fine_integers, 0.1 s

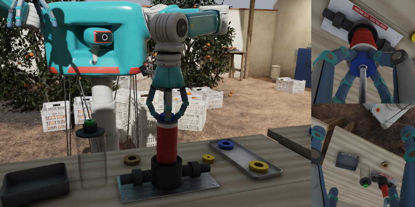R 351 -114 427, -1 0 -100, 0 100 0, 126, tips 0 -73 123, 72 0 123, 0 72 123, -72 0 123. L 547 316 194, -1 -1 -100, -100 -6 1, 29, tips 0 21 123, 22 0 122, 0 -21 123, -21 0 123. Base. Camera 1150 318 386, -97 -5 -26, -5 100 0
35136,-11411,42695,-4,-31320,-15,12610,0,-7255,12322,7237,0,12328,0,7237,12328,-7238,0,12328,54748,31556,19395,22813,-21409,-13,2886,0,2097,12262,2173,0,12243,0,-2130,12278,-2136,0,12260,0,0,0

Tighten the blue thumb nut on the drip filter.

35136,-11433,42662,-5,-31321,-17,12610,0,-7253,12323,7235,0,12329,0,7235,12329,-7235,0,12329,54739,31534,19462,16725,-26436,-72,1395,0,-197,10966,-928,0,10239,0,1073,10176,1060,0,10161,23,1,1
